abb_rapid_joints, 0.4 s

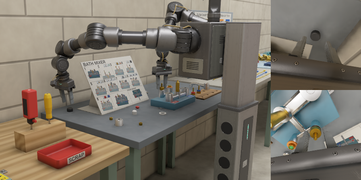R joints 116 -17 -116 115 -50 9 -126, 338 53 924, 0 0 -100, 27 96 0, 38. L joints 98 46 -128 53 -62 34 21, 585 536 880, 2 -19 -98, 99 15 0, 50. Torso joints 727. Base. Camera -792 1430 1304, 68 -70 -22, -71 -70 1
T_ROB_R: MoveAbsJ [115.6,-16.5,-116.4,115.1,-49.9,8.9,-125.5], vmax, fine, tool0;
T_ROB_R: g_MoveTo 37.6;
T_ROB_L: MoveAbsJ [97.8,46.4,-128.4,53.1,-61.9,34.1,20.5], vmax, fine, tool0;
T_ROB_L: g_MoveTo 49.9;
Set_torso [727.3];
Set_base [0.0,0.0,0.0];

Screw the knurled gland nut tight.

T_ROB_R: MoveAbsJ [116.7,-17.1,-117.7,115.1,-47.8,9.2,-148.6], vmax, fine, tool0;
T_ROB_L: MoveAbsJ [97.8,46.4,-128.4,53.0,-61.9,34.1,20.5], vmax, fine, tool0;
Set_base [0.2,0.0,0.0];
